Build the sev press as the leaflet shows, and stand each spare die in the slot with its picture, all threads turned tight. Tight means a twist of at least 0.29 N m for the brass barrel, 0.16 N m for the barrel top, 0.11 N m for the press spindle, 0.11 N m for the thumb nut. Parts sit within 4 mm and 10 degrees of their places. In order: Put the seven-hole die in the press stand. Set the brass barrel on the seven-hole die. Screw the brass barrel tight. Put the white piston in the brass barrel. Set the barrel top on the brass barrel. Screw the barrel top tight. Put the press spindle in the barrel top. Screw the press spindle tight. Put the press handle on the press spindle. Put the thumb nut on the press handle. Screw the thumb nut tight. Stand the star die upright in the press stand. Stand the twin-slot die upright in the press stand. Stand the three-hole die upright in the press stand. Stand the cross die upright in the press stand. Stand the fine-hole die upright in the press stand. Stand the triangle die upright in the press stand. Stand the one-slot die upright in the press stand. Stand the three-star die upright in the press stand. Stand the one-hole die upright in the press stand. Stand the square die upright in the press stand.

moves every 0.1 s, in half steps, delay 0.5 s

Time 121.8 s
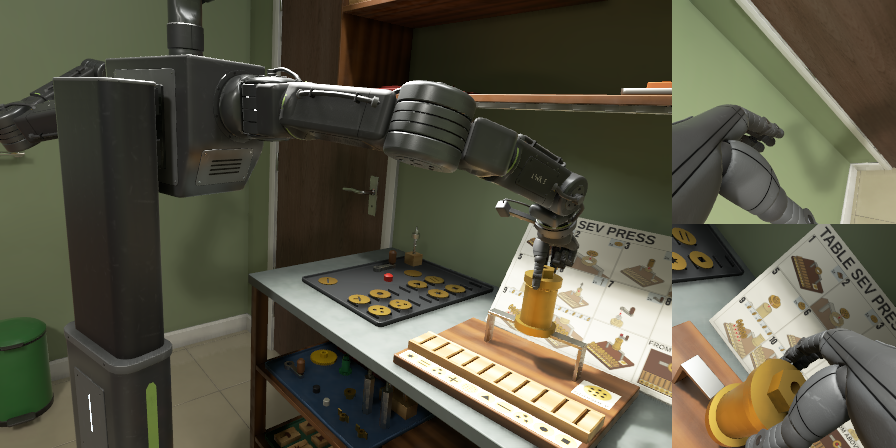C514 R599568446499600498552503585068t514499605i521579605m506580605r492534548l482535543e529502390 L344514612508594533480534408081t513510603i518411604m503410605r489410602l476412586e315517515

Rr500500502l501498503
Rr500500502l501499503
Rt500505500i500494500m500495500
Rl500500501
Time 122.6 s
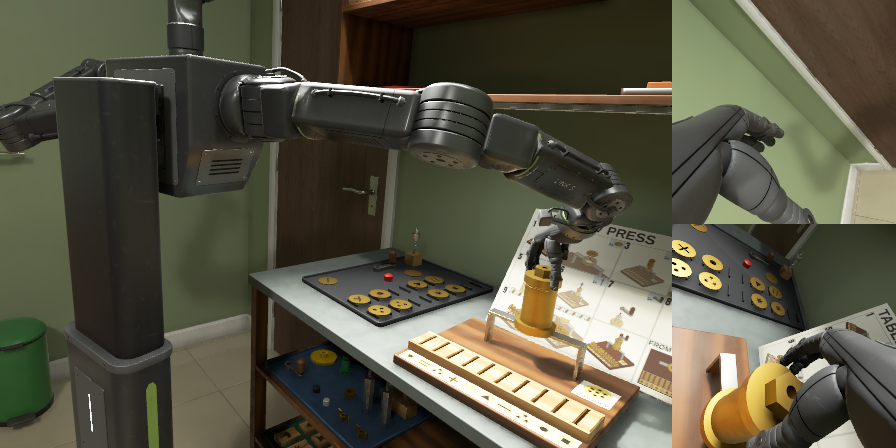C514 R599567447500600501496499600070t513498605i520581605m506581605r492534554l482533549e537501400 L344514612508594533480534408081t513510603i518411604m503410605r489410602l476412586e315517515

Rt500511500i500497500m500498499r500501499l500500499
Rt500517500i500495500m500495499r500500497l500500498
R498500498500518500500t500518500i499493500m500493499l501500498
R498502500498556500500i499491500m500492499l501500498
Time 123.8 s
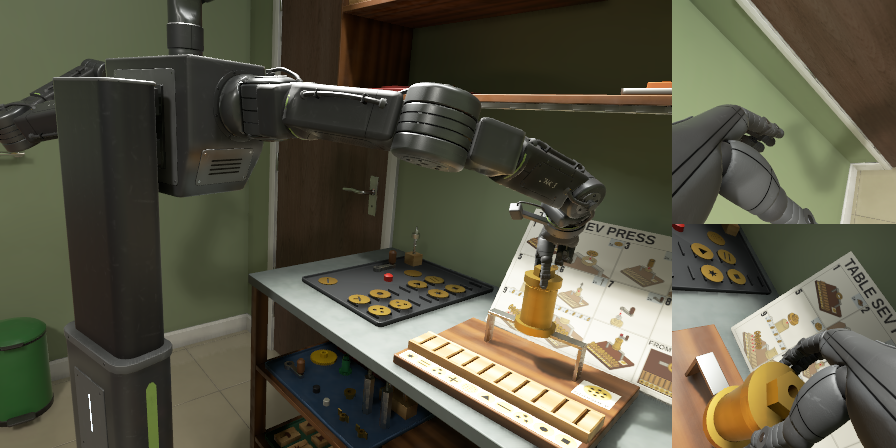C514 R599567447499600498545502589058t512504605i520575605m506575605r492533551l483533546e531502392 L344515612508594533480534408081t513510603i518411604m503410605r489410602l476412586e315517515

R502500498500616496500
R502500498500580496500r500501499l500501499
R500500498500542498500
hold
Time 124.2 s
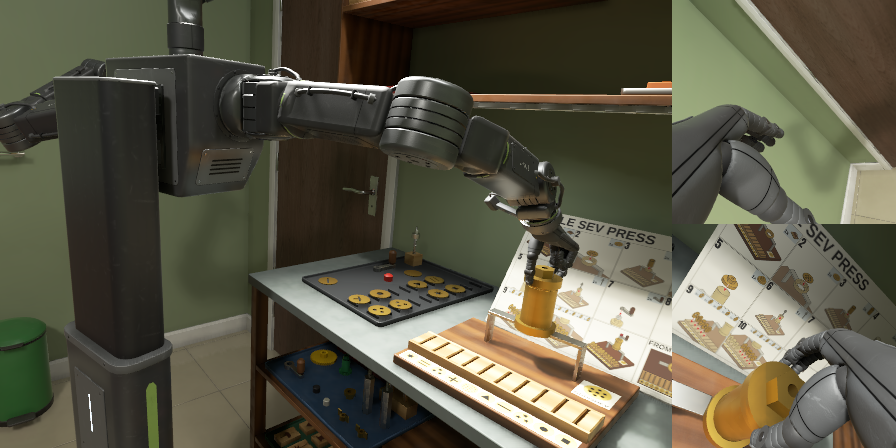C514 R599567447498600499592502540058t513504604i520575605m506575605r492534549l482533544e526501388 L344514612507594533480534408081t513510603i518411604m503410605r489410602l476412586e315517515

hold
hold
Rt500515500i499492500m499493500r500501500
R500500500498494500500t500507500i500496500m500497500
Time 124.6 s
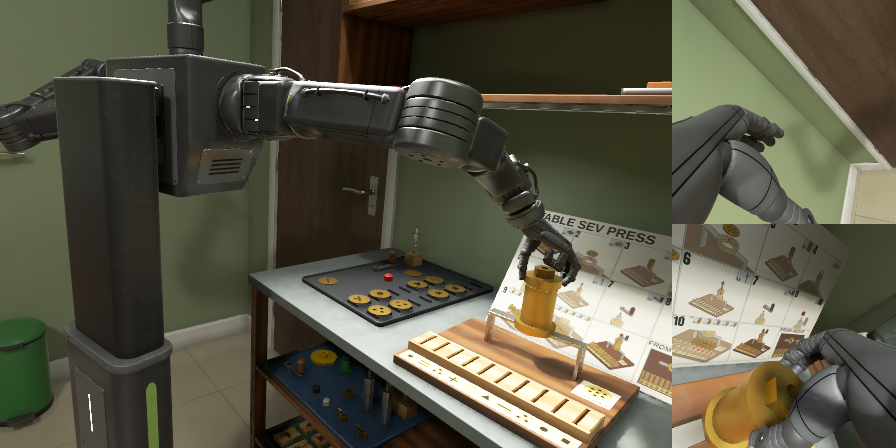C514 R600567447500600501598500482058t513504604i520574605m506575605r491535548l482534543e531501393 L344514612507594533480534408081t513510603i518411604m503410605r489410602l476412586e315517515

R500500500498460500500t500499500i500501500m501500500r500499500
R498500500500420500500t500499500m500501500r500499500e469504467
R498500498500390502500t500499500i500502500m500502500
R496500498502378502500t500498500i500502500m500502500
R498498498502376500500t500496500i500503500m500503500
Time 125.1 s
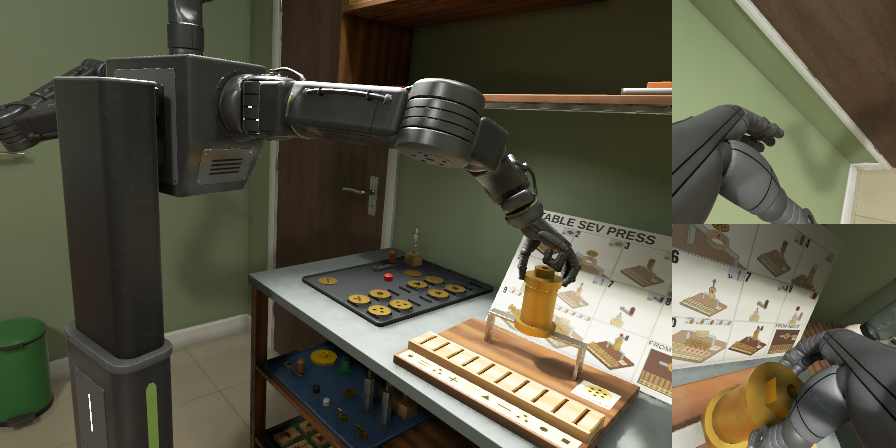C514 R600567447500600500598500478058t514503604i520574605m505575605r492535547l482535543e532500394 L344514612507594533480534408081t513510603i518411604m503410605r489410602l476412586e315517515

R500496498504380498500t499496500i500504500m500504500r500500503l500499501
R502496498504380498500t499498500i500504500m500504500r500499503l500499504
R502496500504378498500i500502500m500501500r500499506
R500496502504374498500i500499500l501499505
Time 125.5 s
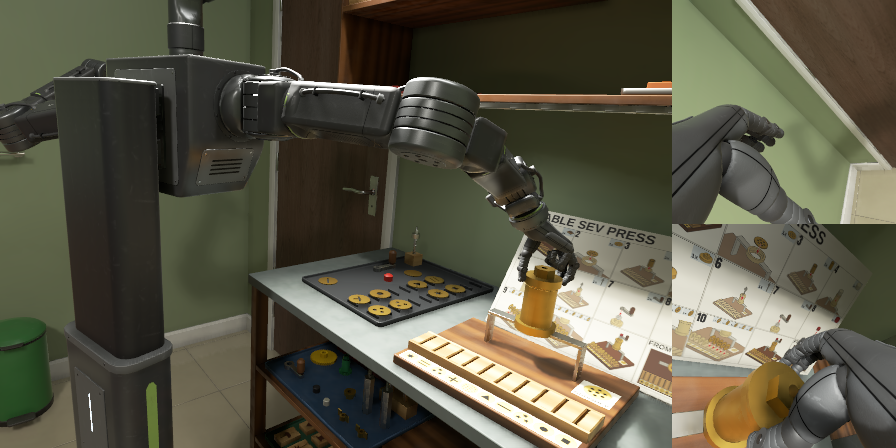C514 R600567447499600499599501513062t514501604i520576605m505577605r492535547l482535543e528501390 L345514612508594533480534408081t513510603i518411604m503410605r489410602l476412586e315517515

R500496504506374497500i500499500
R500494504506404497500m500499500r500500502l500499503
R500494504504442500500
R498494502502476500500l500500501
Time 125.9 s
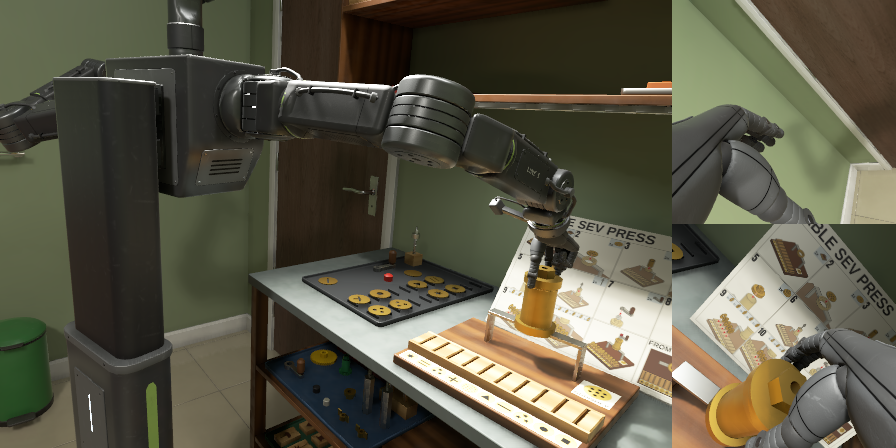C514 R599568446498600498568503574071t513497604i520581605m505581605r492534550l482534544e527500389 L344514612508594533480534408081t513510603i518411604m503410605r489410602l476412586e315517515

hold
hold
hold
R500500500t500506500i500494500m500495500
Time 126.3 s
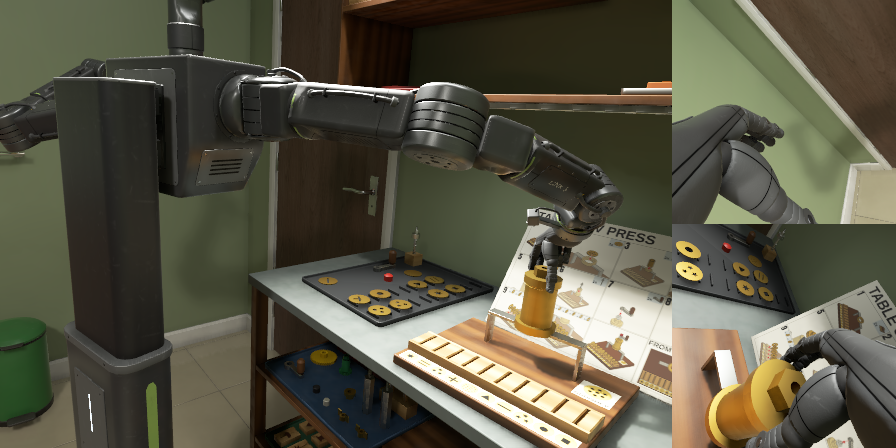C514 R599568446500600499506501600071t513497604i520581605m505581605r492533554l482533549e535501398 L345514612507594533480534408081t513510603i518411604m503410605r489410602l476412586e315517515

hold
Rt500506500i500494500m500495500
Rt500501500i500494500m500495500
Ri500499500m500495500
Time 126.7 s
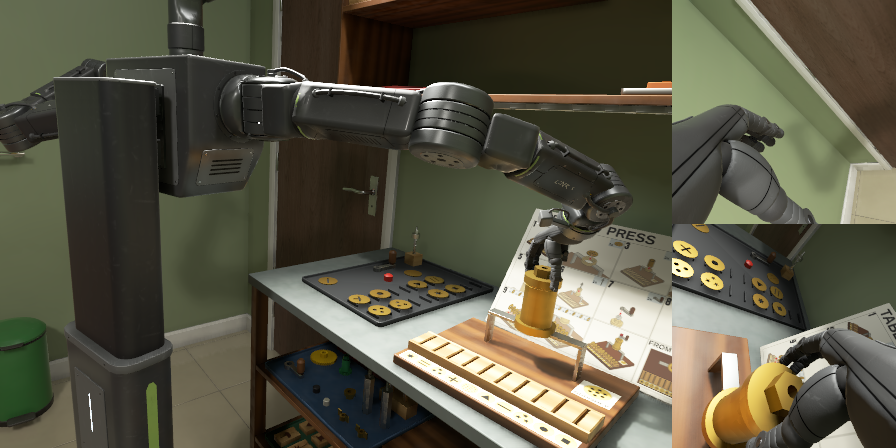C514 R599567447500600500495500600071t513497604i520581605m505581605r492533555l482533550e537501401 L344514612507594533480534408081t513510603i518411604m503410605r489410602l476412586e315517515

Rt500507501i499497501m500498500
Rt500514500i499495500m500497499r500501498l500500498
Rt500519499i499492500m500494499r500500497l501500498
R498500498500516500500i500491500
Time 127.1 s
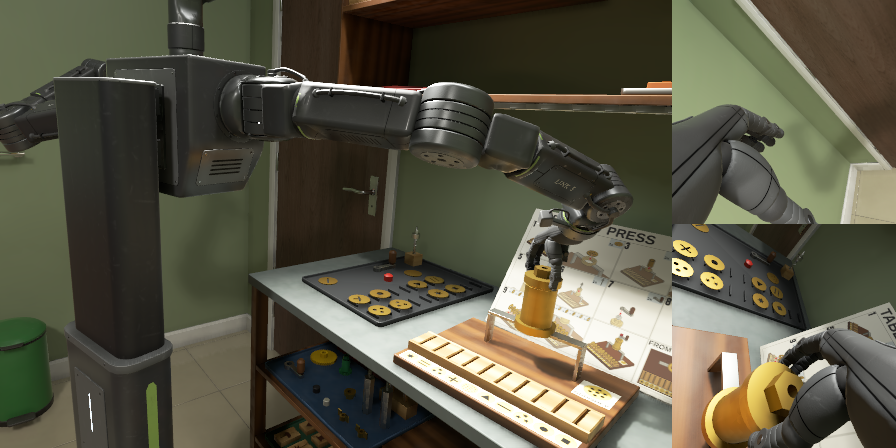C514 R599567447500600500495500600061t513501604i520575605m505575605r492533555l482533550e537501401 L345514612507594533480534408081t513510603i518411604m503410605r489410602l476412586e315517515

R498500500498554500500m500492499r500500498l501500498
R498502500498592500500r500500498e450508437
R500502500498616498500t502517500i499491500r500500498l500500498
R500500500500622498500
R500500500502620498500t503516500r500500498l500500498
R500500500502618498500e478490480
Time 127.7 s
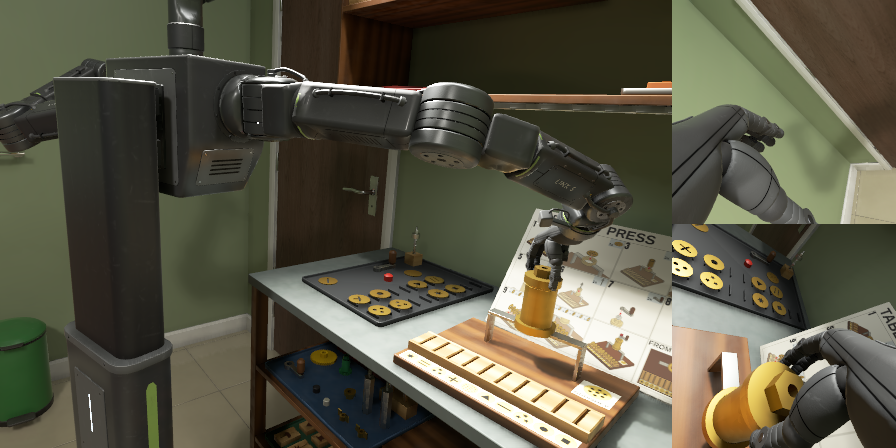C514 R599567446500600500497500600059t512504604i520575605m505575605r492534553l483533548e537501400 L345514612507594533480534408081t513510603i518411604m503410605r489410602l476412586e315517515

R500502500502620498500
R502500500502624496500i499490500r500501498l500501499
R502500500500628496500
R504500500500620496500
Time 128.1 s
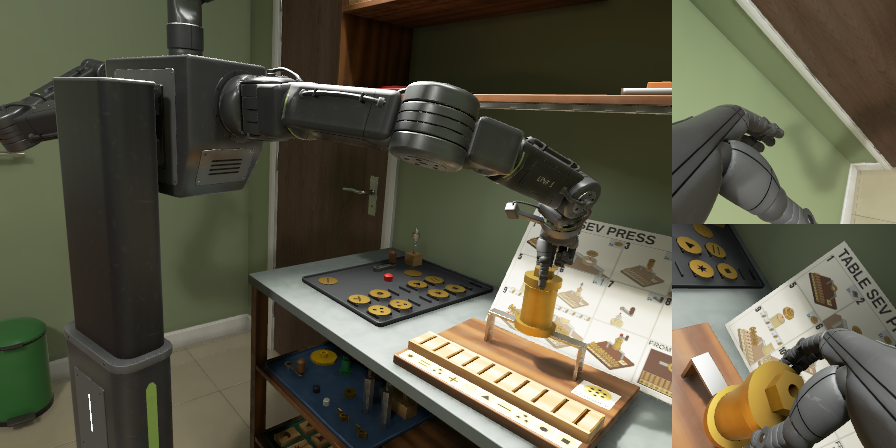C514 R599567447499600498552502585058t512504605i521575605m505576605r492533551l483533546e529501391 L344514612508594533480534408081t513510603i518411604m503410605r489410602l476412586e315517515

R502500500500586496500
Rm500492500r499501499l500501499
hold
hold
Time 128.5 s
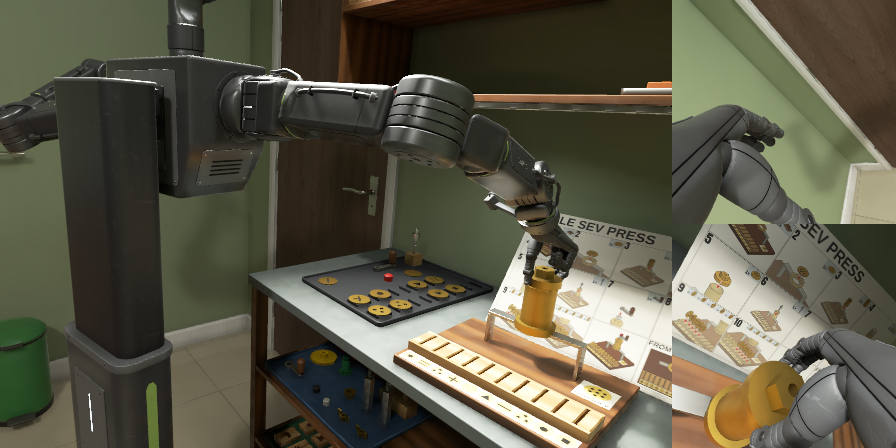C514 R599567447498600500594502533058t513504605i521575605m505576605r492534549l482533544e527500389 L345514612507594533480534408081t513510603i518411604m503410605r489410602l476412586e315517515

hold
hold
hold
hold
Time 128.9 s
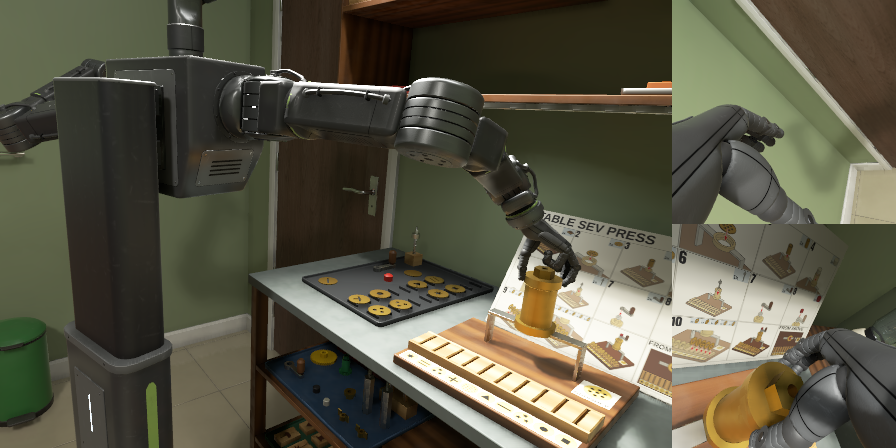C514 R600567447500600501598500480059t513503605i520574605m505575605r492535547l482534543e532501394 L344514612508594533479534408081t513510603i518411604m503410605r489410602l476412586e315517515

R502500500
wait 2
R502502500t502512500i499494500m500495500r500501500
R502502500500494500500t501504500i500498500m500499500r500501500
R500502500500460500500t500499500i500501500m500501500r500499500
R500502500500420500500i500502500m500502500r500499500
R498500498500390500500t500499500i500503500m500502500e464498461
R498498498500378500500t500498500i500503500m500503500
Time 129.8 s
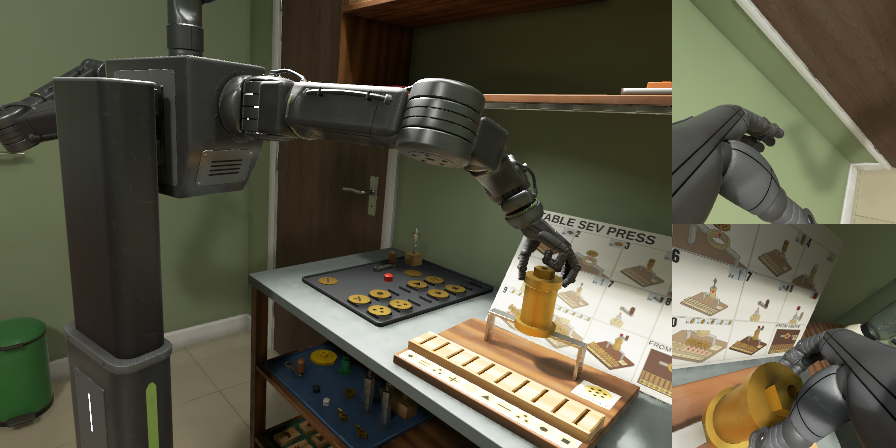C514 R600567447500600500598500478059t513503605i520574605m505575605r491535547l482535543e532501394 L344514612508594533480534408081t513510603i518411604m503410605r489410602l476412586e315517515

R498496496502378500500t500497500i500503500m500504500
R500496498502380498500t500498500i500502500
R504496498504380498500i500503500r500500502l500500501
R504496502504378498500i500502500l500500502
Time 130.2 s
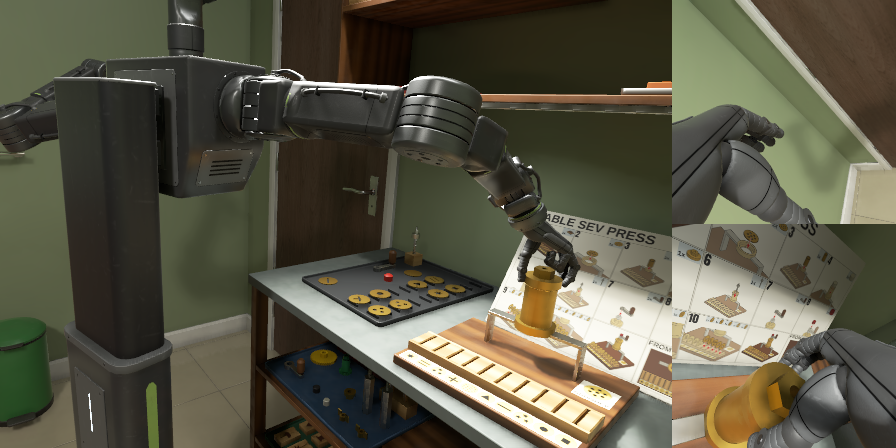C514 R600568447499600500600501505062t513501604i520576605m505576605r491535547l482535543e530500392 L345514612507594533480534408081t513510603i518411604m503410605r489410602l476412586e315517515

R502496502506374499500r500500504l500499502
R500494504506374499500r500499503l501498503
R500492504506404497500r500500502l501498503
R500494504504444498500r500500502l500500502
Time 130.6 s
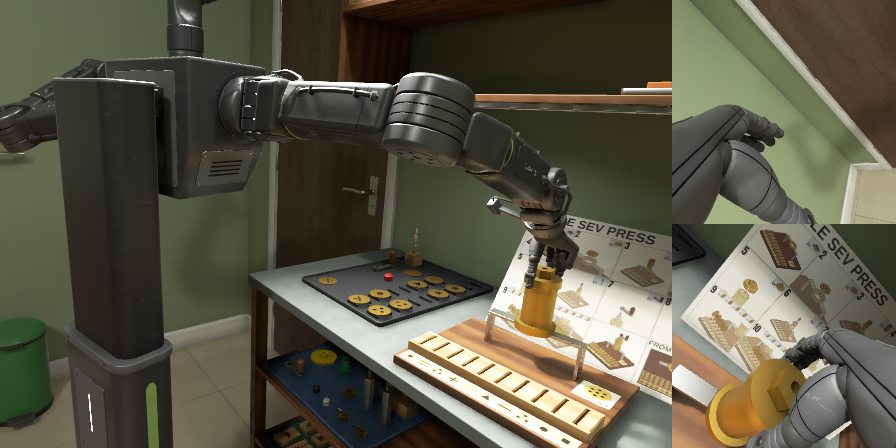C514 R599568446498600498573503568069t513498604i520579605m505580605r492535547l482535543e527500389 L344514612508594533480534408081t513510603i518411604m503410605r489410602l476412586e315517515

R498496502l500500501
R496498500500492500500r500500502l500500501
Rl501499502
Rr500500502l500500501
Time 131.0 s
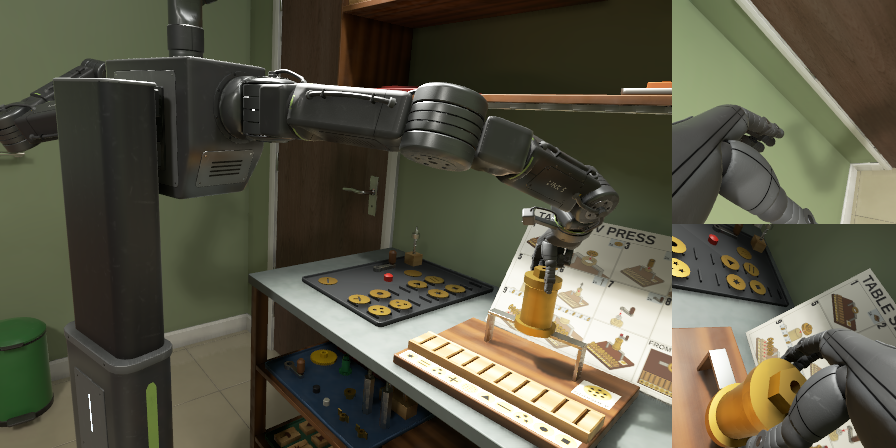C514 R600568446499600499512501599070t513498604i520581605m505580605r492534551l482533546e533502396 L345514612508594533480534408081t513510603i518411604m503410605r489410602l476412586e315517515

Rl500500501
Rt500505500i500495500m500496500r500500502l500501501
Rm500495500
Rt499505500i500495500m500495500
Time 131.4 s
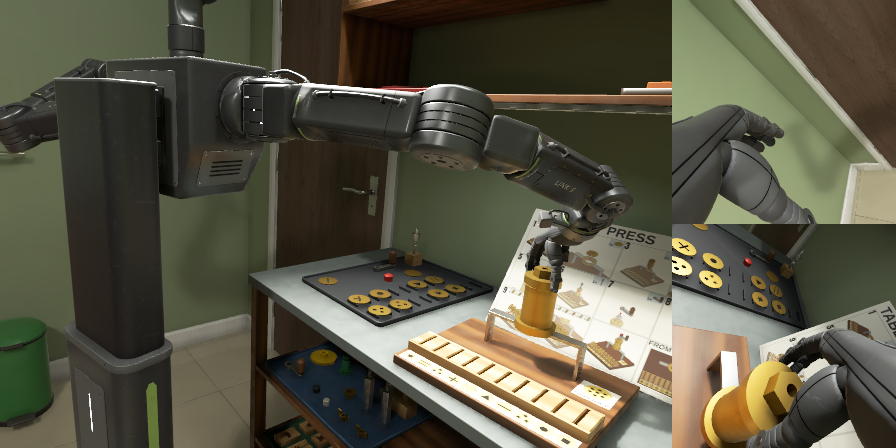C514 R600567447500600500496500600070t513498604i520581605m505580605r492534553l482533548e537502401 L345514612507594533480534408081t513510603i518411604m503410605r489410602l476412586e315517515

Rt499500500i500495500m500495500
Ri500494500m500495500
Rt500504500i499499500m500499500
Rt500511500i499497500m500498499r500500498l500500499
Rt501517500i499495500m500495499l500500498
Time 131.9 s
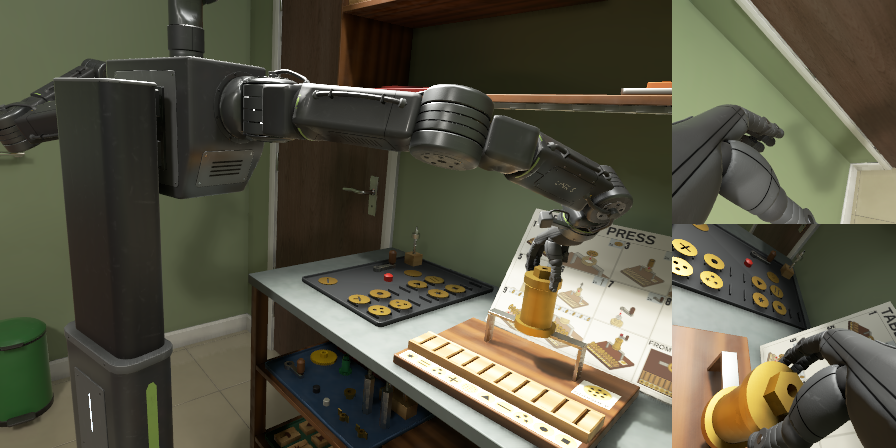C514 R600567447500600500495500600062t513502604i520577605m505576605r492534556l482533550e537502401 L345514612507594533480534408081t513510603i518411604m503410605r489410602l476412586e315517515

R500500498500516500500t501518499i500493500m500493499r500500497l501500498
R500500500500554500500i499491500m500491499l501500498
R500500500498592500500i499491500r500500498l501500498
R500500500498616500500r500500498l500500498
R500500498500622498500r500500498l500500498
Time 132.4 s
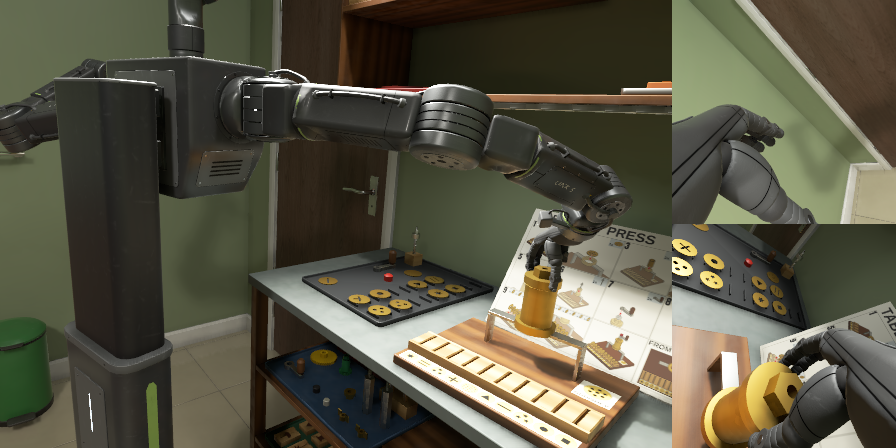C514 R600567447500600500496500600060t513502604i520575605m505575605r492534555l482533550e537502401 L345514612507594533480534408081t513510603i518411604m503410605r489410602l476412586e315517515

R500500500502618498500
R500498500502614498500r500500498l500500498
R500500502502616498500
R500498502502622498500
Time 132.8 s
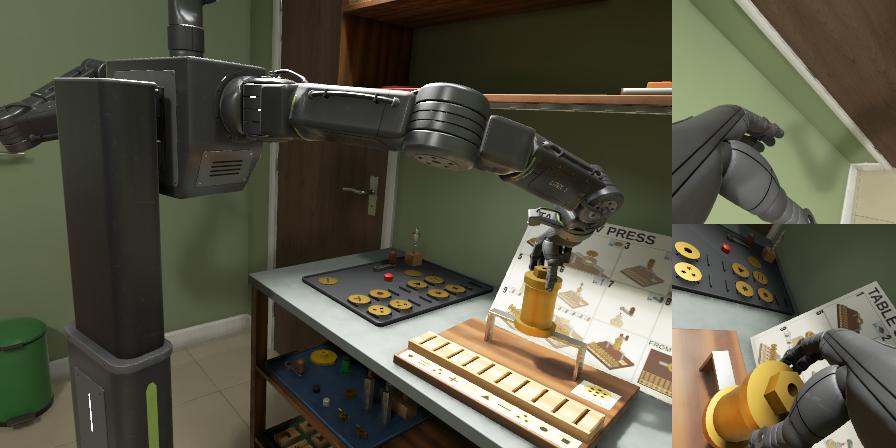C514 R600568447499600499520501598058t513504604i520575605m505575605r492534552l483533547e534501396 L345514612507594533480534408081t513510603i518411604m503410605r489410602l476412586e315517515

R502498500500626496500r500501498l500501499
R502498500500622496500
R502496500498590496500
hold
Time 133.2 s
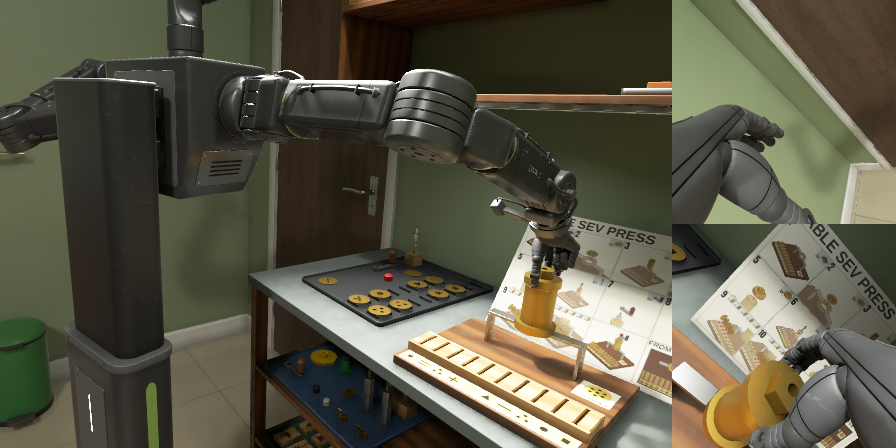C514 R600568447499600499577502564058t513504604i520575605m505575605r492534550l482533545e528498389 L344514612507594533480534408081t513510603i518411604m503410605r489410602l476412586e315517515

hold
R500498498
Rr500501499l500501500
hold
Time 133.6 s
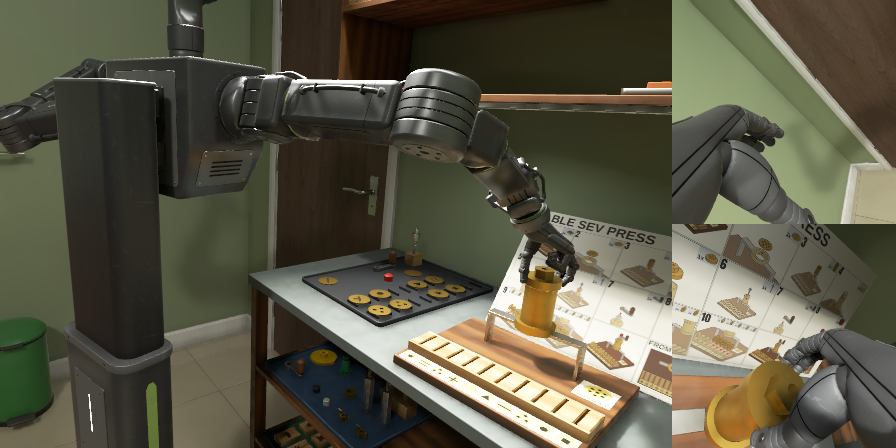C514 R600568447499600501600501500058t513504604i520575605m505575605r492535548l482534543e530499392 L345514612507594533480534408081t513510603i518411604m503410605r489410602l476412586e315517515

Rt501509500i500496500m500496500
Rt499500500i500499500m500499500r500499501l500499500
R500498500500480500500t500499500i500501500m500501500
R500498500500440500500t500499500i500502500m500502500e475500472 Le500500500
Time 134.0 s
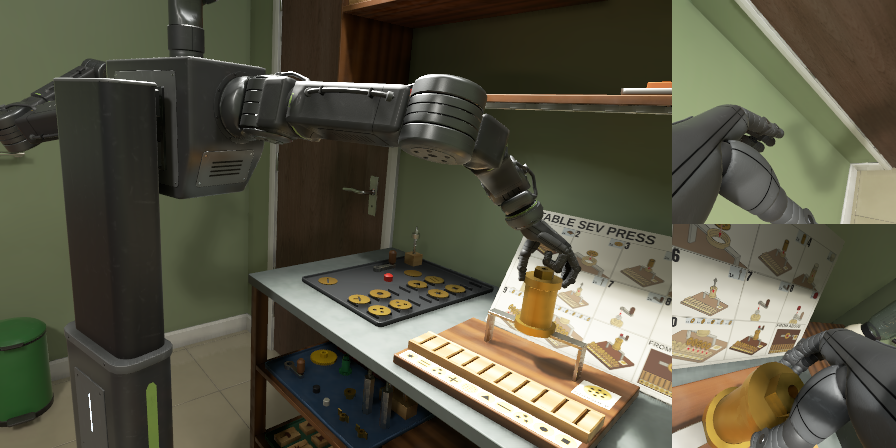C514 R600568447500600500598500478058t512503604i520574605m505574605r492535548l482534543e532499395 L345514612507594533479534408081t513510603i518411604m503410605r489410602l476412586e315517515

R498498500500402500500t500499500i500503500m500503500
R496500498500382502500t499498500i500503500m500503500
R496500496502376500500t500496500i500505500m500504500r500500502l501499503
R500498496502382500500t500497500
R504496498504386498500t501499500r500499505
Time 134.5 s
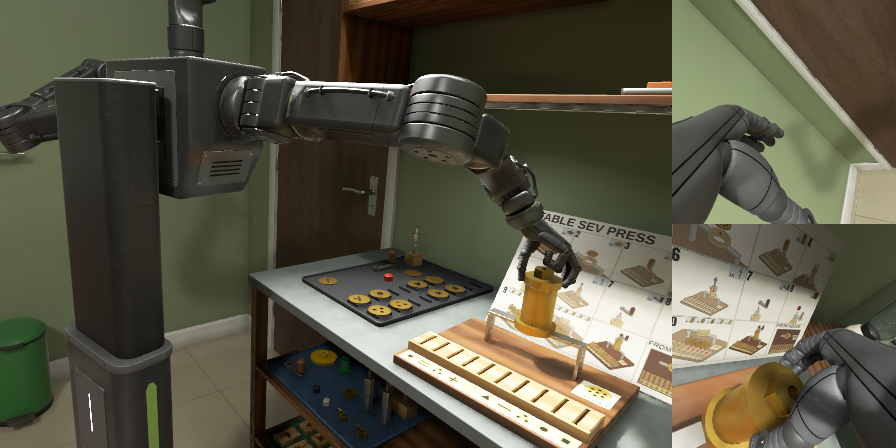C514 R600568447500600500598500480061t512501604i520574605m505575605r492535548l482534543e532499394 L345514612507594533480534408081t513510603i518411604m503410605r489410602l476412586e315517515

R504496500504384498500r500499503l500500504
R502496502504380498500
R500496502504376498500r500500502l500500503
R500494504506382499500
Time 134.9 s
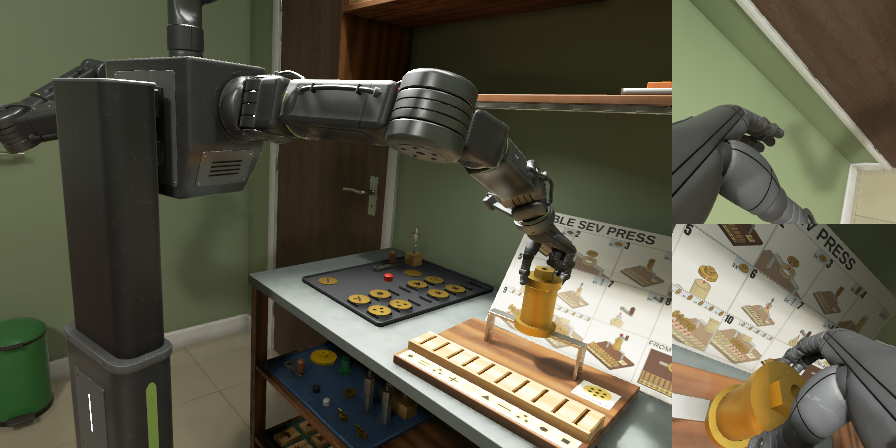C514 R599568447498600498592503539068t512498604i520578605m505579605r492535548l482534544e528498389 L344514612508594533480534408081t513510603i518411604m503410605r489410602l476412586e315517515

R500494504506416499500
Rt500501500r500500502
hold
R496498498
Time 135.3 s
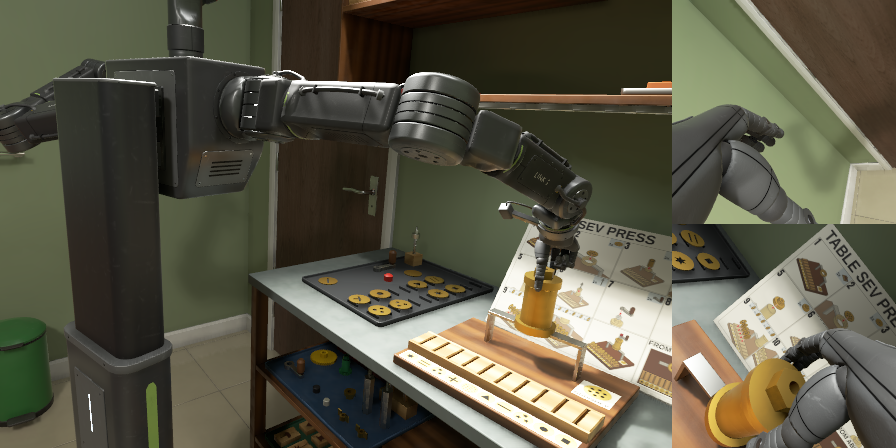C514 R599568446499600498549503587070t513497604i520581605m505580605r492534553l482533548e530500392 L344514612508594533480534408081t513510603i518411604m503410605r489410602l476412586e315517515

hold
Rt500502500i500499500m500499500
Rt500507500i500495500m500495500
Rt500507500i500495500
